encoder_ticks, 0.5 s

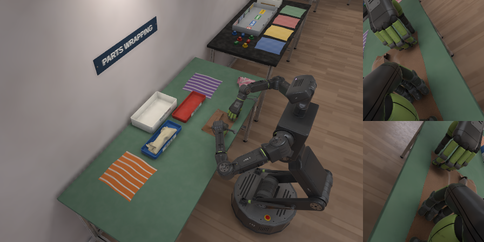R joints 61 50 -66 113 89 -64 -27, 405 -111 16, 0 -1 -100, 13 99 -1, 35, tips 15 22 124, 21 72 125, 4 72 125, -13 73 122, -27 74 109. L joints 59 45 -63 111 87 -67 -26, 409 88 18, 0 0 -100, -11 99 0, 35, tips 15 -22 124, 21 -72 125, 4 -72 126, -12 -72 121, -28 -75 109. Torso joints 342. Base. Camera 32 1225 1407, 37 -58 -73, -85 -52 -1
2738,2619,1296,3335,3061,1315,1738,35,15,22,124,21,72,125,4,72,125,-13,73,122,-27,74,109,2721,2564,1327,3316,3036,1284,1753,35,15,-22,124,21,-72,125,4,-72,126,-12,-72,121,-28,-75,109,342,0,0,2048

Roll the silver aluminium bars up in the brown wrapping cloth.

2730,2616,1293,3327,3056,1321,1729,36,15,22,124,21,72,125,4,72,125,-12,73,122,-28,74,110,2711,2561,1322,3309,3029,1292,1745,35,15,-21,124,21,-73,125,4,-72,126,-12,-72,121,-28,-75,109,341,0,0,2048
